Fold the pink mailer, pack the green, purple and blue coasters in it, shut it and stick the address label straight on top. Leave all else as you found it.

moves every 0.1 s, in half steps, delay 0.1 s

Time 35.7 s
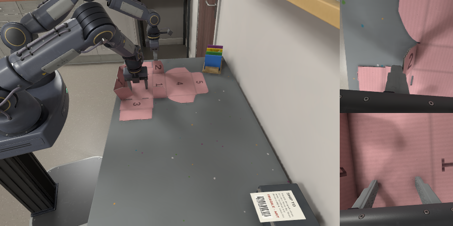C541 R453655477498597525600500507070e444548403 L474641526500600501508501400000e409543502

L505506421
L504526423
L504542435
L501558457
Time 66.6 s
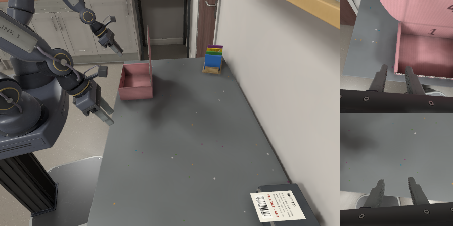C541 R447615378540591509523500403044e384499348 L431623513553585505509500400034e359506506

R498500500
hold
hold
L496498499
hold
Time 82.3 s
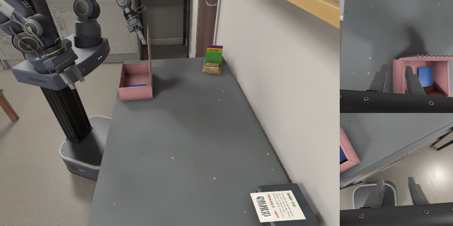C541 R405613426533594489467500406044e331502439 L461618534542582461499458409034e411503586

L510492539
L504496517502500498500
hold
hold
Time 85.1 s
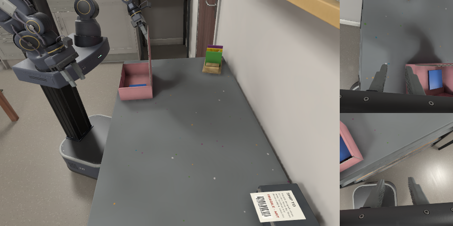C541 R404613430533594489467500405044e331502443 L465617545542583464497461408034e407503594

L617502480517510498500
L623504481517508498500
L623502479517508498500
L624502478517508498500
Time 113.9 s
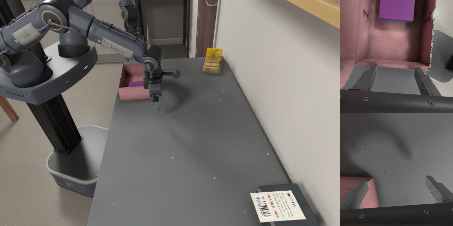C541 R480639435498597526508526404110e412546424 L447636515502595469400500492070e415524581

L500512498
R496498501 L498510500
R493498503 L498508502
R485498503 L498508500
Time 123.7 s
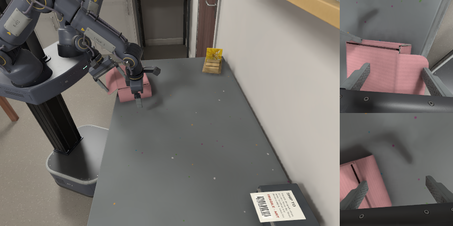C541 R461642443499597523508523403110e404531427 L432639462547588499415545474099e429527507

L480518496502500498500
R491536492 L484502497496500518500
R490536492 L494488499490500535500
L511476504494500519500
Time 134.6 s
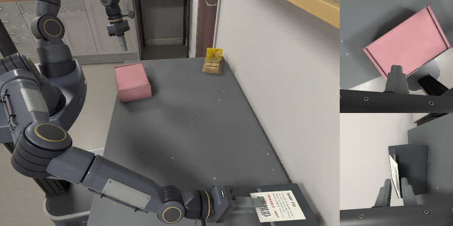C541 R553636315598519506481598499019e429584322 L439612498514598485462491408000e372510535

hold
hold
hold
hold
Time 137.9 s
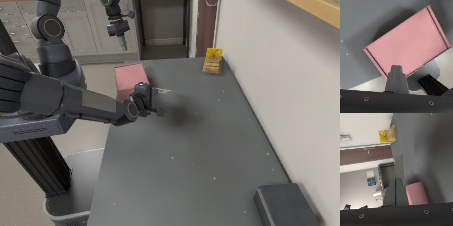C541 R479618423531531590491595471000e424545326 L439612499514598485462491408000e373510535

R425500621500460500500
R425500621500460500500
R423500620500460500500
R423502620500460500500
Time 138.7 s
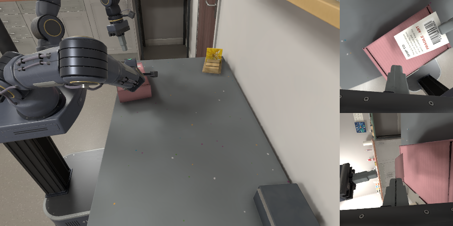C541 R449619471478531593507595470000e451551355 L439612499514598485462491408000e372510535

R485498521500492500500
R492498507
hold
hold
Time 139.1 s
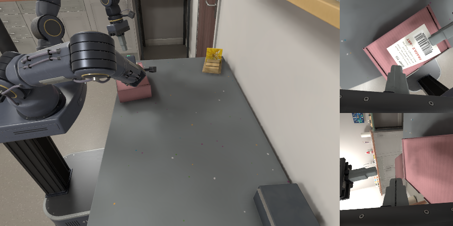C541 R446619476472531591509595471000e454552362 L439612499514598485462491408000e372509535

hold
hold
R500500498
R501500496
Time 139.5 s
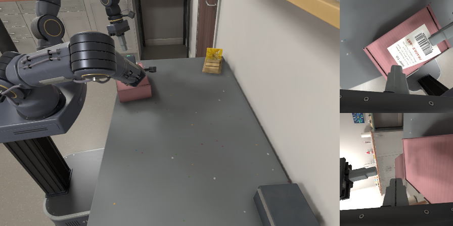C541 R446619476473531591509595471000e454552362 L439612499514598485462491408000e372510535

hold
hold
hold
R497510495 L499510496
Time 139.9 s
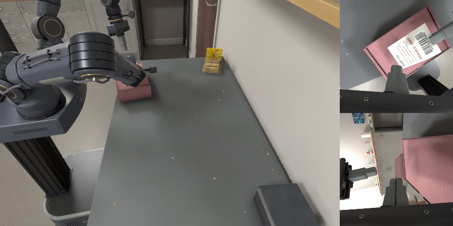C541 R446619475473531591509595471000e454552362 L439612499514598485462491408000e372510535

R498524489 L500524490
R499542485502500500500 L502544482500502500500
R501552484 L505560478
R499554484502500500500 L505570478500502500500
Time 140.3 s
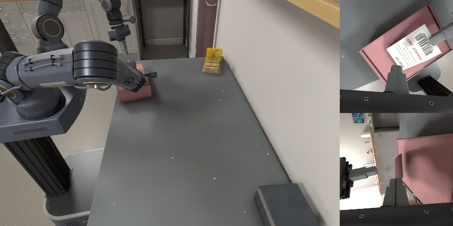C541 R446626473472530591508595471000e455556361 L440619496514598485461491408000e377512536

R499542487 L502566482
R500530492 L501558486500502498500
R499518496 L500546492
R498508498 L499530496
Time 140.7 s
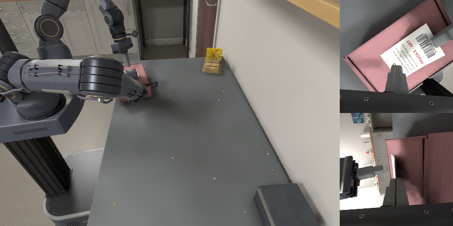C541 R447634471472529592508596472000e456564359 L441632493515598484460491409000e390518538

R498502500 L498520498500500500500
L498516500
R498498500500500500514 L498518500
R498494500498500500500 L498516500
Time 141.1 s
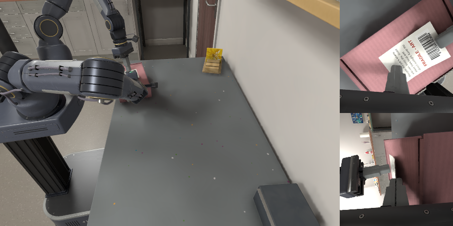C541 R447635471472529592508596472000e457565359 L441637492514598484460491409000e395521538

R498492500496500499500 L498512500
R498492500496500499500 L498512500
R498494498496500499500
R501496496
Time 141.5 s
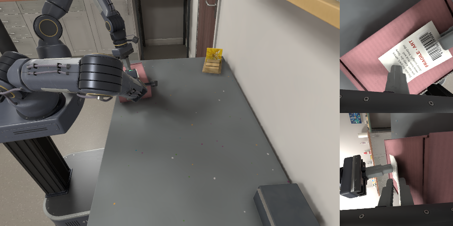C541 R447634471473531591509595470014e456563360 L441638492515598485460492409000e397521538

R502496492
R505496478498500500500
R508496465496500499500 L498510500
R509494467496500499500 L498498498
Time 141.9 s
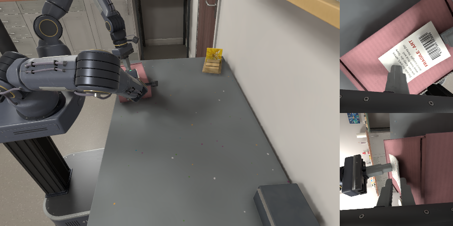C541 R448633468473533590510594468014e455561359 L441638492515598485460492409000e397521538

R508492471496500499500e489468496 L500486492
R507488469496500499500 L507482467e508500493
R506484462496500499500 L511488447e528504484
R507486467 L510504453e539508482
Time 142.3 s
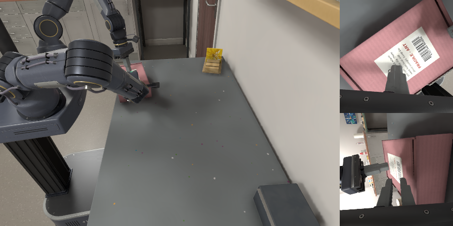C541 R450632462473536590510593466014e453554357 L442636490514598484460491409000e397521537

R505490475498500500500 L507516475e534510485
R503496486 L502520492
L498514498
hold
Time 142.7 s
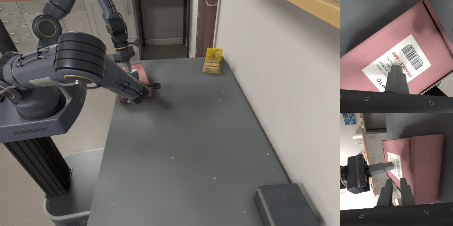C541 R451630457474537589510593464014e450549355 L444638483515598485460492409000e403522534

hold
L497498497
L500486492
L507482469
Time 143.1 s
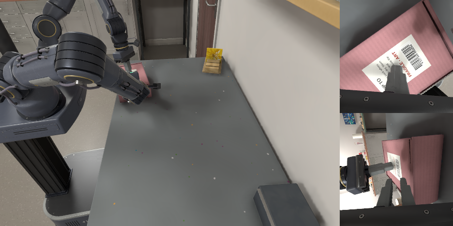C541 R451630457474537589510593464014e450550355 L444637483514598485460492409000e403522534

L513488448
L510506453
L505518475
L500518492
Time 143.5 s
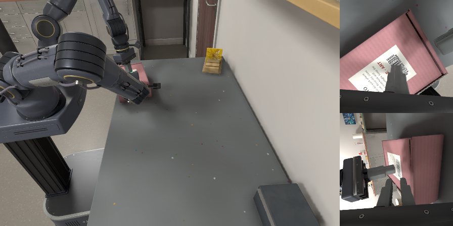C541 R451630456474537589510593464014e450550355 L446637475514598485460492409000e407522529

L498512498
hold
hold
L498498500
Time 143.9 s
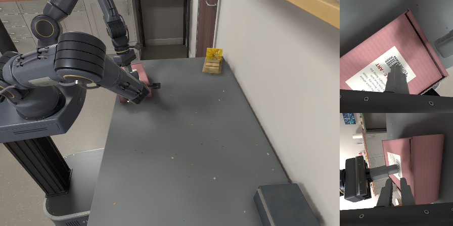C541 R451630457474537589510593464014e450550355 L446638474515598485460492409000e409523528

L498488500
L498486500
hold
hold
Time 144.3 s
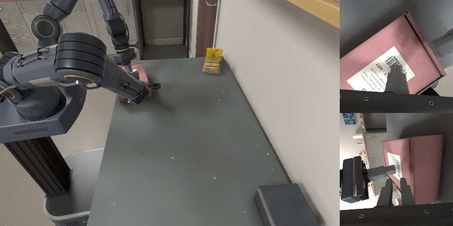C541 R451630457474537589510593464014e450550355 L446636474514598485460492409000e408522528

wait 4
R498500502
hold
hold
hold
R499488494498500500540 L491488502500500500540
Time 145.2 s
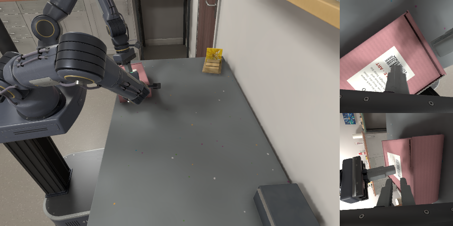C541 R451630457474537589510593464014e450550355 L446636474514598484460491409000e408522528

R503476486496500499540 L484474509500500500540
R506456473493500496540 L472452516500500500540
R510442463491500496540 L464434525500500500540
R511432457491500496540 L457420528500500500540
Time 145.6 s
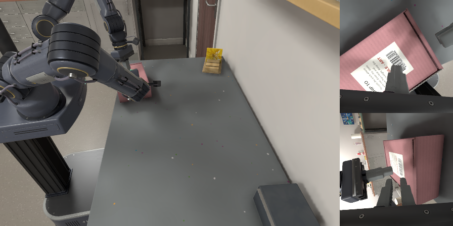C541 R452625454474540588511592462014e447543354 L444631476514598484460491409003e402519530

R511436459492500498540 L455418529500500500540e391458513
R509450467494500499540 L457418530500500500540
R506468481496500499540 L459426528500500500540
R502484490498498500540 L470444518500500502540
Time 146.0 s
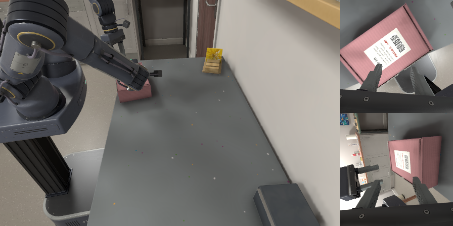C541 R455613446475546585513589456068e436528354 L435614482515598485460492409061e379509531

R499496496498500500527 L479466512500500502535
R498500500 L490484506
R498500502500500500500
hold
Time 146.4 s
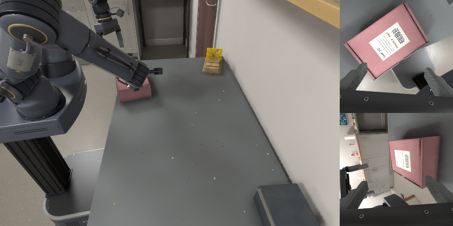C541 R455611444475547585513588455110e434526354 L430606485514598484460491409110e366504527

hold
R498498500
L498498500
hold
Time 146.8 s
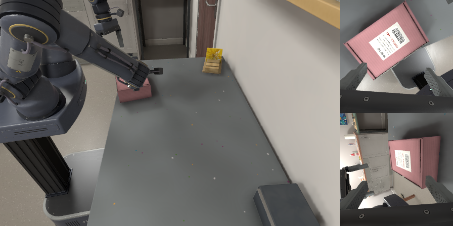C541 R455611444475547585513588455110e435526354 L430606485514598484460491409110e366504527

hold
hold
hold
hold
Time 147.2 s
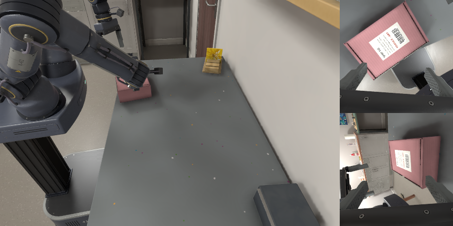C541 R455611444475547585513588455110e435526354 L430606485514598484460491409110e366504527

hold
hold
hold
hold
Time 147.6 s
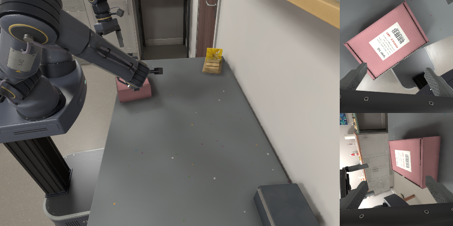C541 R455611444475547585513588455110e435526354 L430606485514598484460491409110e366504527

done
